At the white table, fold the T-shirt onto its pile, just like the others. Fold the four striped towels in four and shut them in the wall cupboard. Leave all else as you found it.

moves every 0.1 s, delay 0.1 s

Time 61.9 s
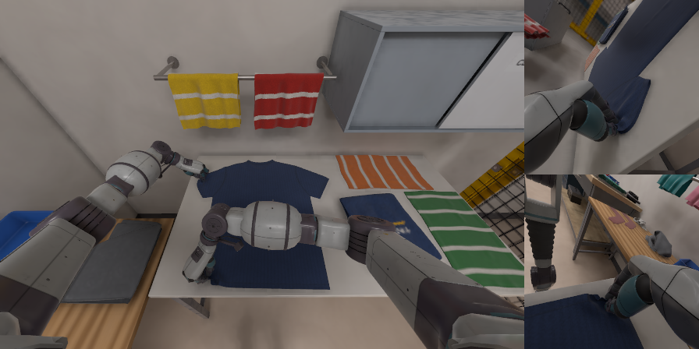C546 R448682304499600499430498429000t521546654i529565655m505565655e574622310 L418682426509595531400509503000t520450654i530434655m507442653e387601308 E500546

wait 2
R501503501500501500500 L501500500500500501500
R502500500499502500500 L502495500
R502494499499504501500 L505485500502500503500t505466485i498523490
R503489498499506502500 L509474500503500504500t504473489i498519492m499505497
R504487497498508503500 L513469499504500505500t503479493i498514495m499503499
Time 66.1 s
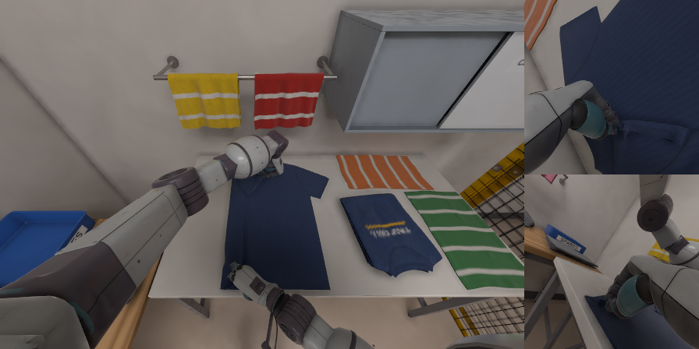C546 R477678302453579539440438551000t521547654i529565655m506560653e605643195 L503677426437574523422439486000t519447653i531434656m506440654e446596330 E500546

hold
L500500500
hold
R499499500
hold
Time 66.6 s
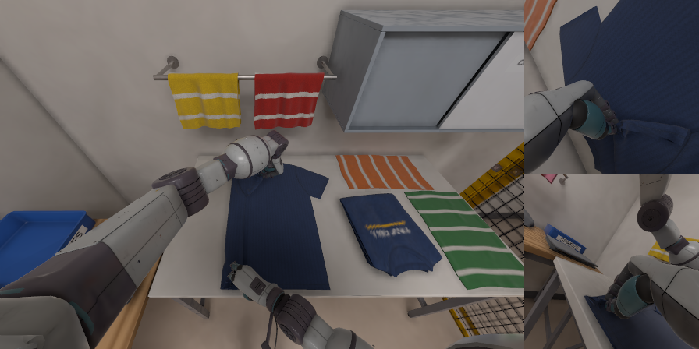C546 R477678302453579539440438551000t521547654i529565655m506560653e605643195 L503677426437574523422439486000t519447653i531434656m506440655e446596330 E500546

hold
hold
R501500501 L502500500
R503501500 L505501500
R505501500 L510501501
R507501500 L514502500
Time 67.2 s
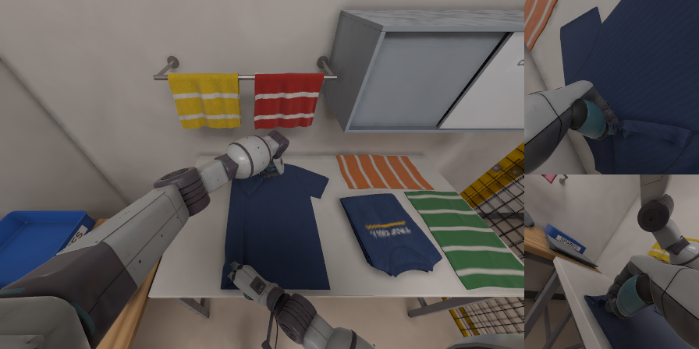C546 R478678302453579539440438551000t521547654i529565655m506560653e606643195 L506678426437574523422439486000t519447653i531434656m506440655e449596330 E500546

R508500500 L517501500
R508501500 L515502500
R506501500 L512501500
R503501500 L506501500
R501500500 L503500500e502496502
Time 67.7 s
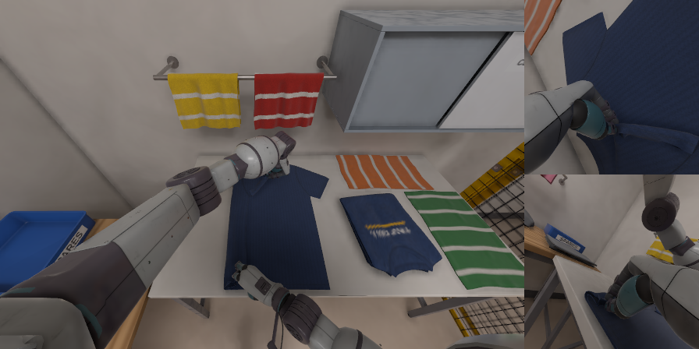C546 R481678302452579539440438550000t521547654i529565655m506560653e609641196 L512678426437574523422439486000t519447653i531434656m506440655e455595330 E500546

hold
hold
hold
hold
hold
hold
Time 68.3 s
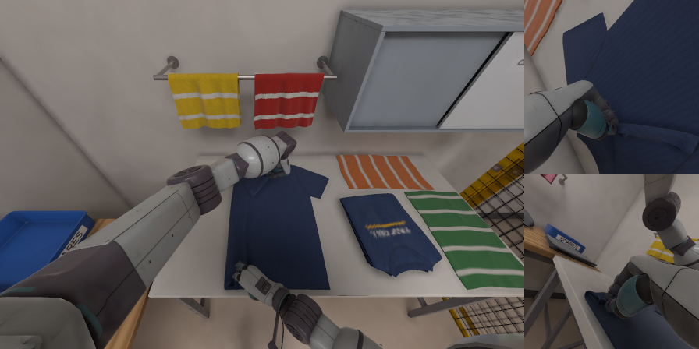C546 R481678302453579539440438550000t521547654i529565655m506560653e610641196 L512678426437574523422439486000t519447653i531434656m506440655e456594331 E500546

L500499500
hold
hold
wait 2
L503500500
L505500500
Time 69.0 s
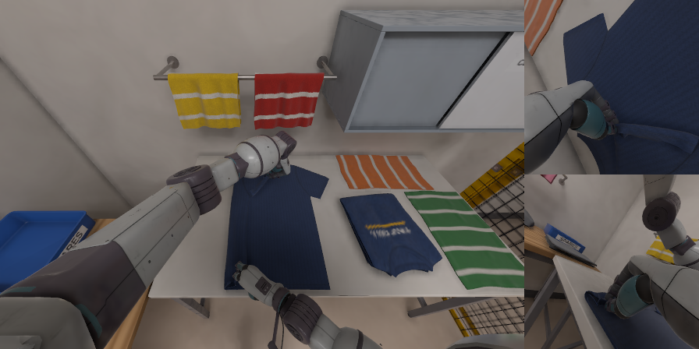C546 R481678302453579539440438550000t521547654i529565655m506560653e610641196 L512678426437574523422439486000t519447653i531434656m506440655e456594331 E500546

R500499500 L506499500
L506499500
R499499500
hold
hold
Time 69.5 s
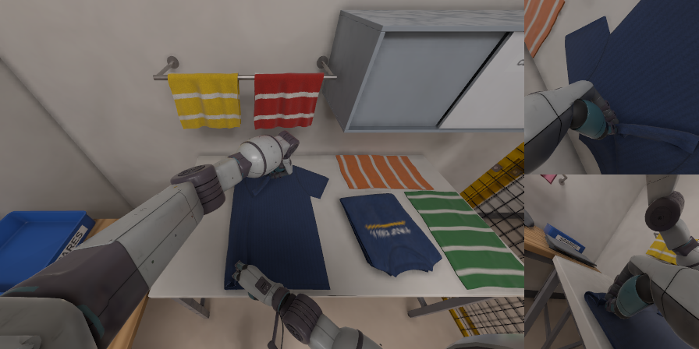C546 R481678302453579539440438551000t521547654i529565655m506560653e609641196 L514678426437574523422439486000t519447653i531434656m506440655e458594331 E500546

hold
hold
Rt504531486i500479490m501494496 Lt504486495i499512496m500503498
Rt502515493i501494496m500505499 Lt503499498i499501498m500493499
Rt501494499i500511499m500514500 Lt503513500i499487501m500485501
Rt500484500i499518500m500520501 Lt503517500i499483500m500482501
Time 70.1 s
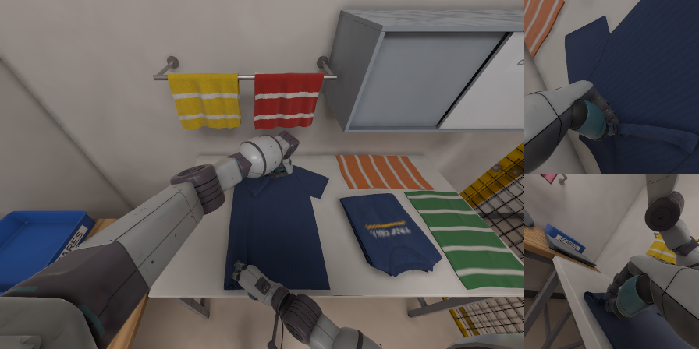C546 R481678302453579539440438551000t521548652i530568654m506566652e609641196 L514678426437574523422439486000t520450653i530430656m506433654e458594331 E500546

Rt500481501i499519500m500518502 Lt502521500i499481499m500485500
Rt499488501i500511500 Lt500512500i500492498m500489500
Rt500496501i500503500 Lt499505500i500498499
Ri500499500
Rt500501500
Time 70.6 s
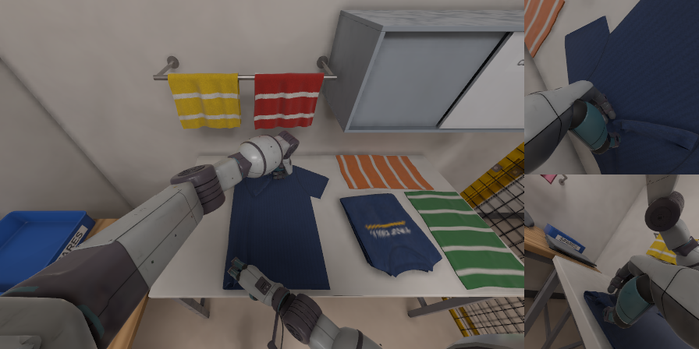C546 R481678302453579539440438551032t521532653i530585654m506584654e609641196 L514678426437574523422439486032t521468653i530416654m506416655e458594331 E500546

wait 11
R502498500 L502498500
R504493499499500499500 L506494499500500499500
R509487498498500497500 L509487497501500497500
R516480498497499495500 L509480494501501494500
R523477500495498494500 L505476489501502491500
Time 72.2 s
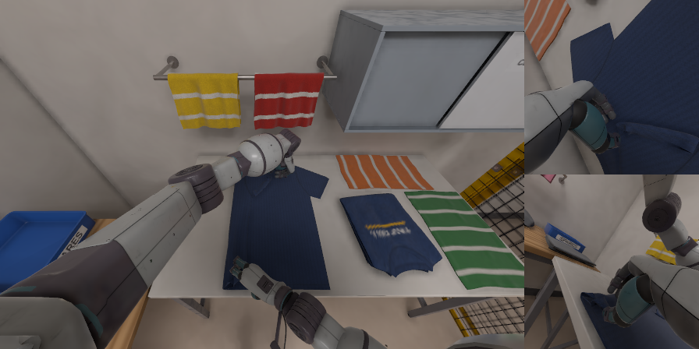C546 R485673301456582537437442552032t521532653i530584654m506584654e612639195 L518672425441577524419443486032t521468653i530416654m506416655e454594331 E500546

R527477504495497494500 L500475485501503488500
R529480509495496493500 L495477481501504487500
R531483513495495493500 L492479478502504487500
R528487514495496494500 L492484479501503489500
R521492512496498496500 L493489484500502492500
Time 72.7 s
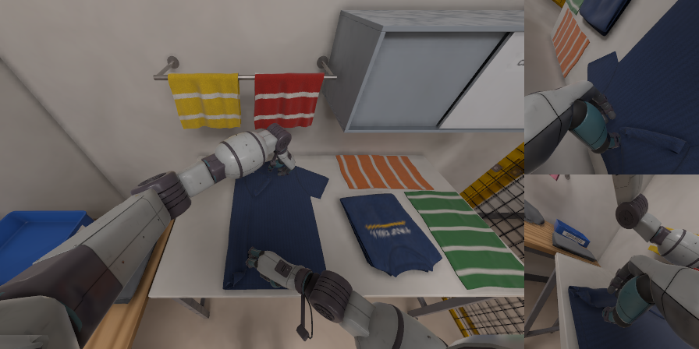C546 R501663305464589526427455552032t521532653i530584654m506584654e631629211 L517661415461587531408462490032t521468653i530416654m506416655e429599326 E500546

R513496508498499498500 L496494490500501496500
L498498495500501498500
hold
hold
hold
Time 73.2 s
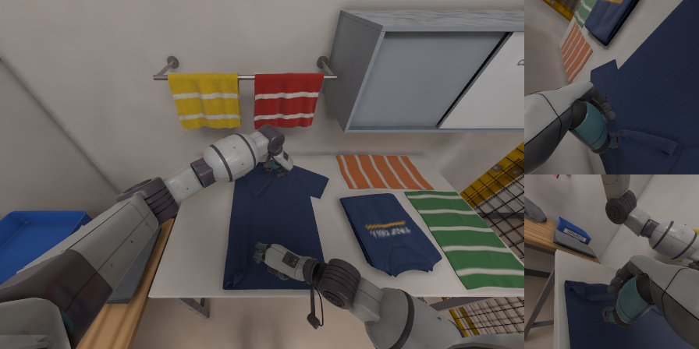C546 R504662307465590524426457552032t521532653i530584654m506584654e635627215 L516659412465588531406466491032t521468653i530416654m506416655e424601325 E500546

R508499501500499499500 L495499495499501500500t500498500i500502500m500502500
R517498502 L489498489498502499500t501495499i500503499m500502499
R530497505499498499500 L480497480497503497500t500499500i500501500m500502500e470501491
R540497507498497498500 L473496472495505496500t500497500i500502500m500501500
R546497510498497497500 L470496468495506495500t501491498i500506499m500503499
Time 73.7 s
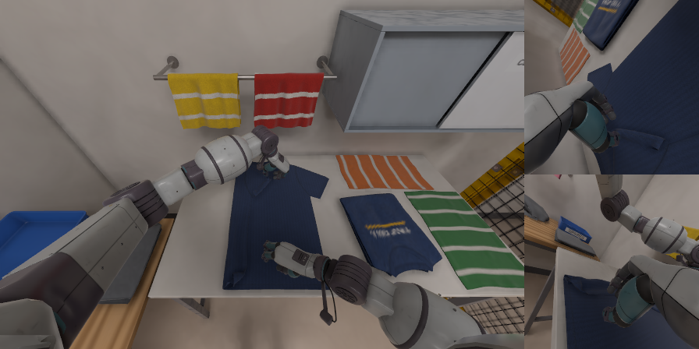C546 R516660309466591522423460550032t521532653i530584654m506584654e647613220 L508658404470591530405469497027t522466653i530418654m506418654e413602321 E500546

R547498512498497497500 L473497465494506494500t500501500i500499500m500501500
R546498515498497497500 L476498464493506495500i500498501m500499501
R544498517498497497500 L480497464494507495500i500497501m500498501
R542500519498497498500 L485499463494507495500m500499500
R540500520498497498500 L489499463493506495500
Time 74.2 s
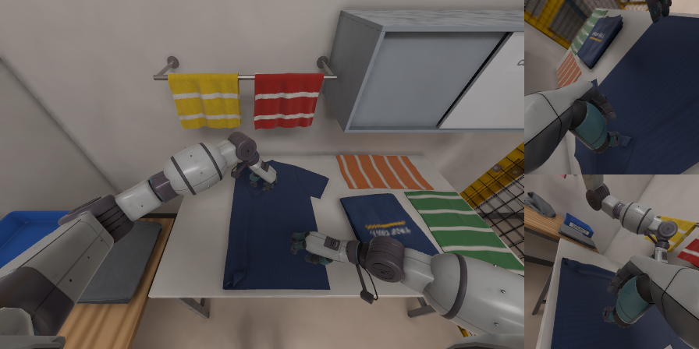C546 R540659317470594517419465547032t521532653i530584654m506584654e665582234 L497657384482595524403479512028t521466653i530418655m506418655e394605310 E500546

R537500521498497497500 L495500462493506496500
R533500522499497497500 L500501461494507497500
R531501523500496497500 L503502459494508497500
R530501525502495496500 L506502458493508497500
R528503529504495496500 L507503457493508498500
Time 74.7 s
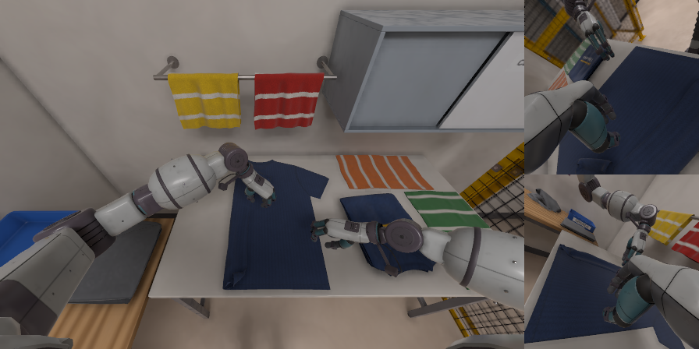C546 R560660331475595516413470539032t521532653i530584654m506584654e668571239 L498657360492599515405488528028t521466653i530418655m506418655e386608302 E500546

R527505533505494496500 L509504457494508498500e495504492
R526506537504494496500 L511505458494508498500
R525506539504494495500 L513505459494508497500
R524508542505495495500 L514506460494507497500
R521508543505495495500 L514506461494507497500
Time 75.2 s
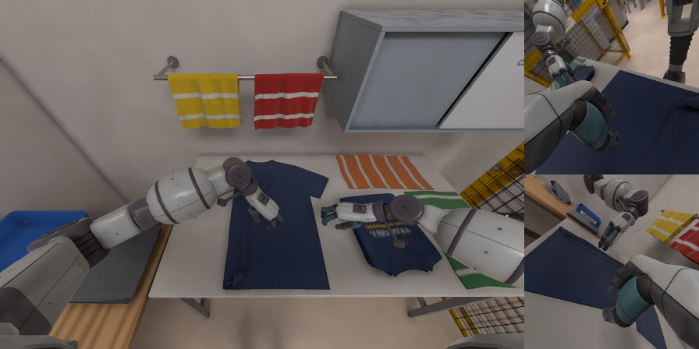C546 R573663352479595522407474527032t521532653i530584654m506584654e664581244 L504660337498600506410495542028t521466653i530418655m506418655e385612297 E500546

R518508544504494495500 L515505465494508498500
R516508544504494495500 L517506468495508498500
R514509544505495495500 L520506470497507499500
R511508543505495496500 L524505471498506500500
R509507542505494496500 L529505472499506500500
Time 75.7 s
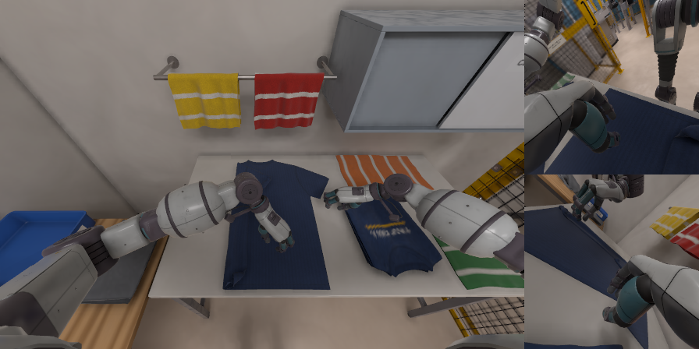C546 R581667374483595527404478516032t521532653i530584654m506584654e655594257 L514663321500600500415500553028t521466653i530418655m506418654e391617296 E500546

R508507543505494496500 L533506473500507500500
R507507544505494496500e478513535 L537507475500507500500
R506507545505494496500e477510537 L539506477499506499500
R505507545504495496500e474509538 L539507478499506499500
R503508544504495497500e471508539 L538508479500506500500
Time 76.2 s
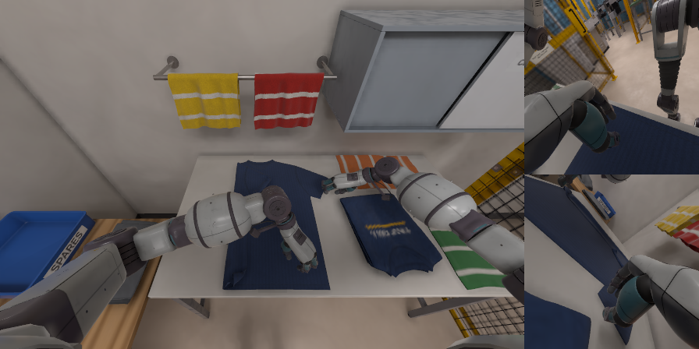C546 R585671400485593534401483501032t521532653i530584654m506584654e641602276 L536667306500600500423500564028t521466653i530418655m506418655e408624300 E500546

R503507544504494497500e469504540 L537510482500505500500
R503509544503495497500e466502542 L535513484500505499500
R503510543502496497500e463498544 L533518487500504498500
R502510540501497497500 L529520490499503498500
R501507530501498497500 L521516493
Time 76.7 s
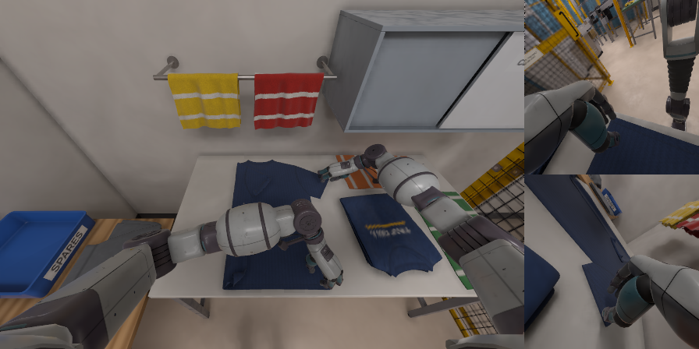C546 R586676422484592536401486492032t521532653i530584654m506584654e621602300 L553676299501600499428502570028t521466653i530418655m506418655e426629301 E500546

R500505519500499498500 L514511495500501499500
R501502508500500498500
L502501499
hold
hold
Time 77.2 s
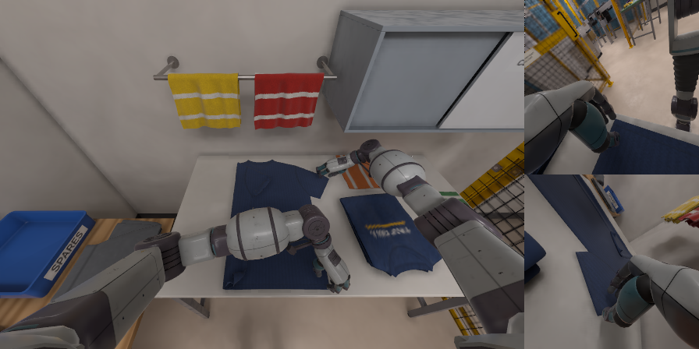C546 R586677426485592536401488491032t521532653i530584654m506584654e616601306 L556678299501600499429502570028t521466653i530418655m506418655e430631300 E500546

R500501500500500500500
hold
R500501501 L500501500
R500503501500500499500 L500503500
R498507500500500498500 L500507501499500500500
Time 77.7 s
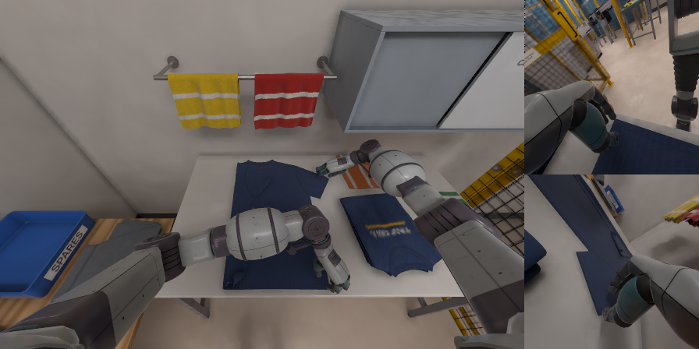C546 R586678426486592536401488491032t521532653i530584654m506584654e615601307 L556678299501600499429502570028t521466653i530418655m506418655e430631300 E500546

R496511500500500498500 L499511502499500499500
R496512500501500498500 L498511502
R497509501501500498500 L499508502
R499506500500500498500 L500504501
hold
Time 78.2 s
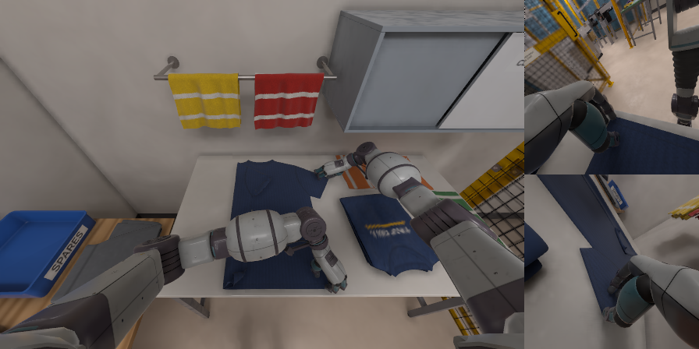C546 R585681427490592537401493491032t520532653i530584654m506584654e614602307 L555682300502600498429503570028t521467653i530418655m506418655e430632300 E500546

Rt502499500 L500503501499500500500t500500501
hold
hold
R499505500t502503500i500497500m500497500 L500503502t500498500i500504500m500504500
R498505501i500496500m500495500 L499503503t500495500i500505500m500505500
R497505501t502504500 L498503503t500495500i500505500m500505500
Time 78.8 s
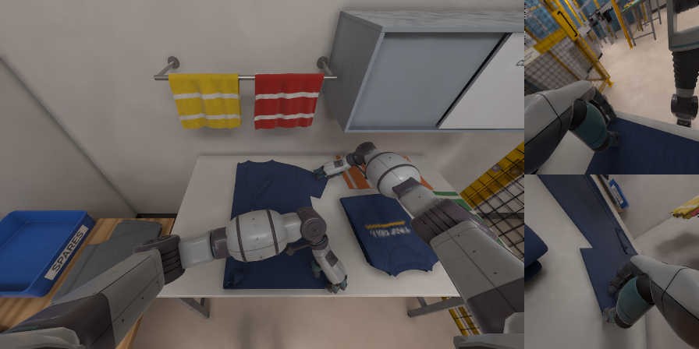C546 R585681426490592537401493491031t519531653i529583654m506583654e614602307 L555682300502600498429503570025t521465653i530420655m506420655e430632299 E500546

R497505500t502504500i501496500m500495500 L498503503t500495500i500505500m500505500
R497505500t502504500i501496500m500495500 L498503503t500495500i500505500m500505500
R497505500t502504500m500495500 L498503503t501495500i500506500m500505500
R497505500t502504500i500497500m500495500 L498503503t500495500i500506500m500505500
R497505500t502504500i500498501m500495500 L499503503t500495500i500506500m500505500
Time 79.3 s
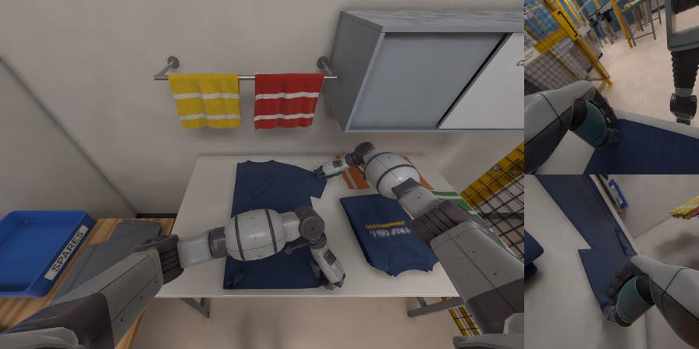C546 R583681426489592537401492491020t520535653i530576654m506575654e614603307 L554682301502600498429503570010t521458653i530428655m506428655e429631299 E500546

R497505500t502505500i500498501m500495500 L498503503t500495500i500506500m500505500
R497505500i500498501m500495500 L498503503t500495500i500507500m500506500
R497505500t501504500i500497501m500495500 L498503504t500495500i500507499m500506500
R497505500t501504500i500497501m500495500 Lt500495500m500506500
Rt501504500i501497501m500495500 L499503502t500495500
